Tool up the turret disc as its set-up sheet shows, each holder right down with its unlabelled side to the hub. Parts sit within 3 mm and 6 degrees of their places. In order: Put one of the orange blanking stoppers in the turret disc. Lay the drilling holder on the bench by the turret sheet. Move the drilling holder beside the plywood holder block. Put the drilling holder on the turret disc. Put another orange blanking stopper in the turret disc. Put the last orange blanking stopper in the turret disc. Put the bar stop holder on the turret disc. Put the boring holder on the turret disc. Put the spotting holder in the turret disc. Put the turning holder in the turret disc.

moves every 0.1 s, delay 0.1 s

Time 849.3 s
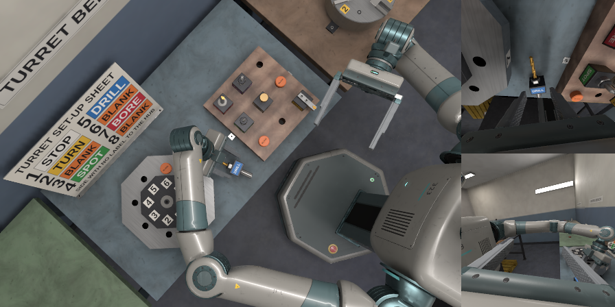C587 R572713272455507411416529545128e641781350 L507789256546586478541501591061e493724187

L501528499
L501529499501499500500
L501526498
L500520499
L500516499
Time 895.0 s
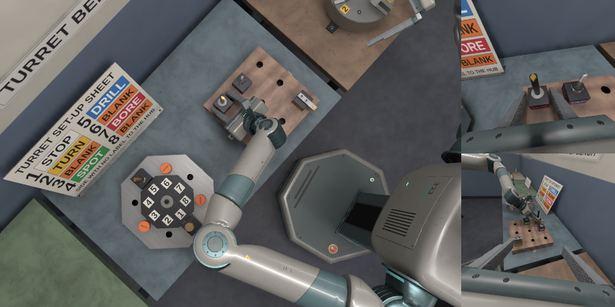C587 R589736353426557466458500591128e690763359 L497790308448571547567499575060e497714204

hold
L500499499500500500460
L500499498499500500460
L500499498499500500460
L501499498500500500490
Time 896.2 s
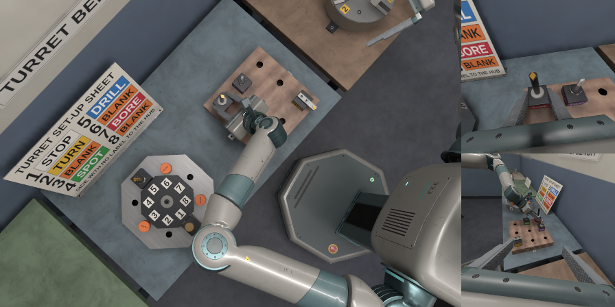C587 R589736353426557466458500591128e690763359 L497784308448571547567500575047e496709204

L488465484500488501500e501479501
L482473480500483500500e500485499
L474482477501479500500e501490501
L468486476501477500500
L463489477501475501500
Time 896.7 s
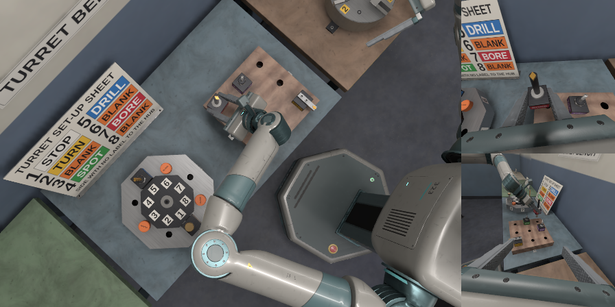C587 R589736353426557465458500591128e690763358 L492772303441572537553500585047e496701203

L461490477500475501500
L461492477500475501500
L462493476500475501500
L466493474501475501500
L471493472501474501500e503502509
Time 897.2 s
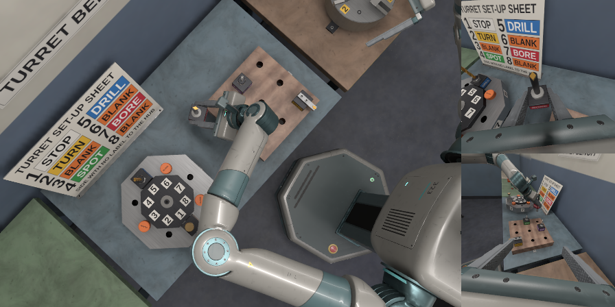C587 R589736353426557466458500591128e690763359 L476769294432571515522500598047e497701205

L478492468500475501500e502501506
L485492464500475501500e502500506
L492493460500475500500e500501500
L498493456500475500500e500495499
L504493453500474500500e501484499
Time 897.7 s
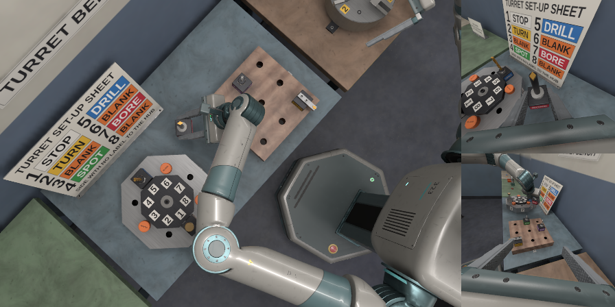C587 R589736353426557465458500591128e690763358 L467767282430571491486500599047e497701206

L509493450500474501500e503472501
L512492449500475501500e504467501
L513493449500475501500e504466498
L512495449500475500500e505467499
L510497451499475500500e505471499
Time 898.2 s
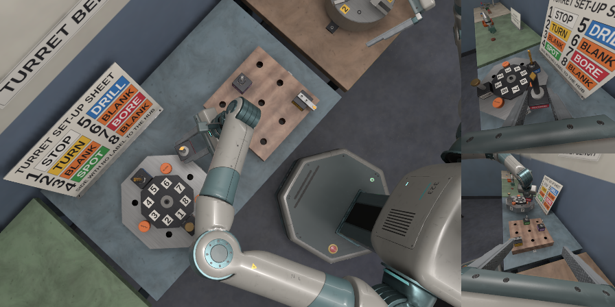C587 R589736353426557466458500591128e690763359 L470766263438571467453499588047e498692204

L506501457499477500500e503483499
L503505465500480500500e500496498
L500511475500485500500e498507499
L499515484500490500500e498512501
L500514491e499511504
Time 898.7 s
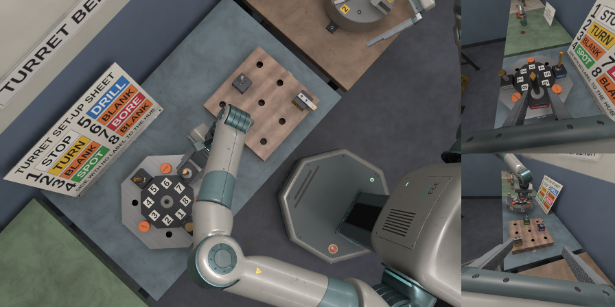C587 R589736353426557466458500591128e690763359 L472767247450571450429500571047e498686202

L501509495500497501500
L501504498
L501500498
hold
hold
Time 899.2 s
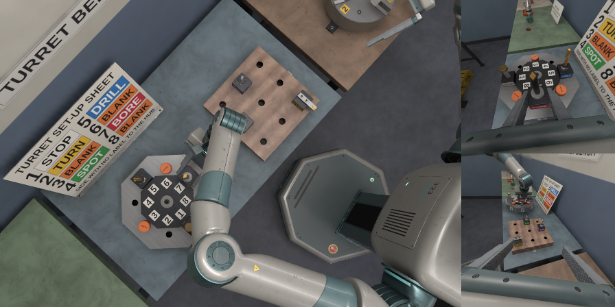C587 R589736353426557466458500591128e690763358 L472772245453571448425500567047e498689203

L501501498
L501505498500500499500
L501509498
L500510499
L500513499
L501516499
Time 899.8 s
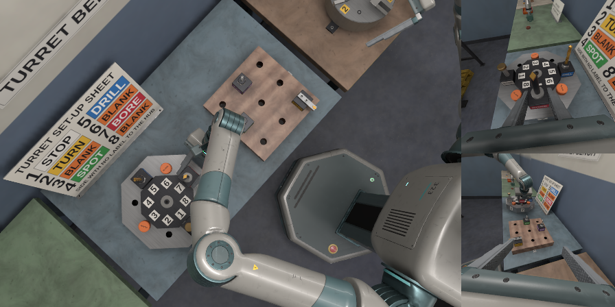C587 R589736353426557466458500591128e690763358 L472775245454571448425500567047e497690203

L501520498
L501520499
L501518499
L501514499
L501508499
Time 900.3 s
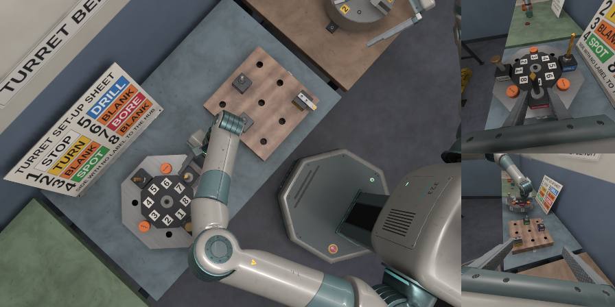C587 R589736353426557466458500591128e690763358 L472783245454571448425500567047e497696204

hold
hold
hold
L501503498500500499513
L501502498
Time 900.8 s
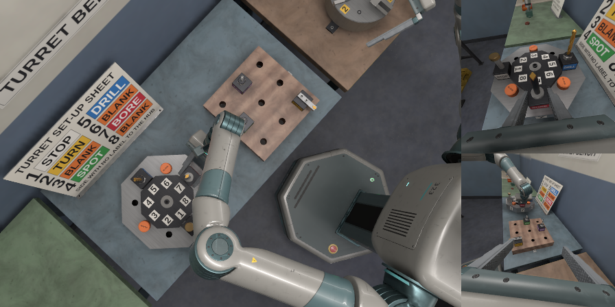C587 R589736353426557466458500591128e690763358 L472785245453571447425500567047e497697205

L500499498
L501497499
L505493502
L509489507
L516480515
